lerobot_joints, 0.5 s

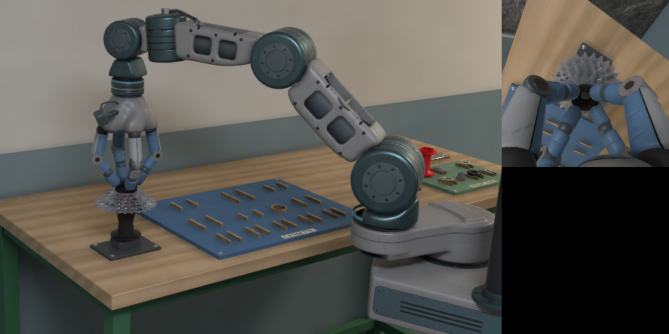R joints -56 46 40 56 -2 84 49, 630 226 134, 0 0 -100, 80 -60 0, 26, tips 0 -24 157, 21 0 156, 0 21 156, -21 0 156. Torso joints 507. Base. Camera -258 1447 605, 44 -85 -28, -88 -47 5
{"j1.pos": -55.8, "j2.pos": 45.7, "j3.pos": 39.7, "j4.pos": 56.2, "j5.pos": -1.9, "j6.pos": 84.0, "j7.pos": 49.0, "grip.pos": 16, "thumb_x.pos": 0.0, "thumb_y.pos": -23.5, "thumb_z.pos": 156.5, "index_x.pos": 21.3, "index_y.pos": 0.0, "index_z.pos": 155.6, "middle_x.pos": 0.0, "middle_y.pos": 21.2, "middle_z.pos": 155.7, "ring_x.pos": -20.9, "ring_y.pos": 0.0, "ring_z.pos": 155.7, "t1.pos": 507.3, "forward.pos": 0.0, "left.pos": 0.0, "turn_left.pos": 0.0}

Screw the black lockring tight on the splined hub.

{"j1.pos": -56.0, "j2.pos": 45.8, "j3.pos": 39.9, "j4.pos": 57.4, "j5.pos": -1.4, "j6.pos": 82.6, "j7.pos": 43.1, "grip.pos": 11, "thumb_x.pos": 0.0, "thumb_y.pos": -20.2, "thumb_z.pos": 155.3, "index_x.pos": 17.4, "index_y.pos": 0.0, "index_z.pos": 154.8, "middle_x.pos": 0.0, "middle_y.pos": 17.1, "middle_z.pos": 154.8, "ring_x.pos": -17.2, "ring_y.pos": 0.0, "ring_z.pos": 154.9, "t1.pos": 507.1, "forward.pos": 0.1, "left.pos": 0.0, "turn_left.pos": 0.0}
